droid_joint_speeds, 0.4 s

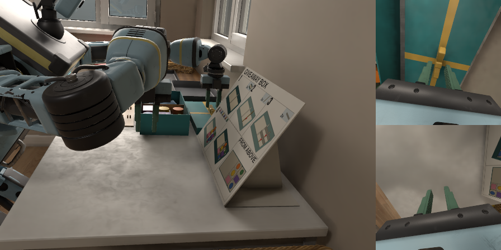R joints 135 49 -79 123 106 -101 -14, 419 -200 150, -1 1 -100, 100 0 -1, 29. L joints 129 24 -90 44 91 -93 111, 702 279 67, 0 0 -100, 100 1 0, 31. Torso joints 266. Base. Camera 400 -952 444, 15 92 -35, 99 -14 7

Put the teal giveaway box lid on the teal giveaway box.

[0.00, 0.00, 0.00, 0.00, 0.00, 0.00, 0.00, 0.74, -0.03, 0.01, -0.11, 0.02, 0.07, 0.11, 0.01, 0.76, 0.001, 0.000, 0.000, 0.000]
